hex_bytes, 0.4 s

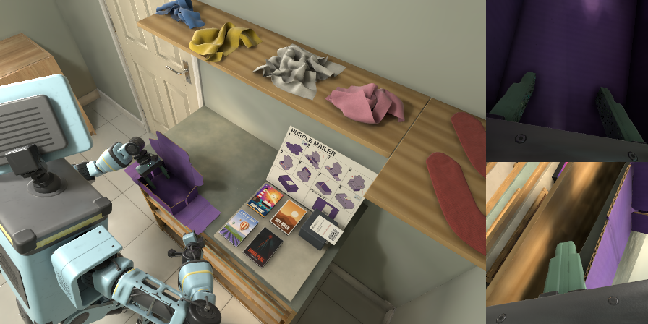R -205 1196 537, -9 60 79, -32 -77 55, 0. L -392 1157 789, 44 82 -37, -65 0 -76, 72. Base. Camera 2015, 0 79 62, 100 -1 0

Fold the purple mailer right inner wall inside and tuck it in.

7B9A806F985E7F2750FFF800800800800800800581800800800
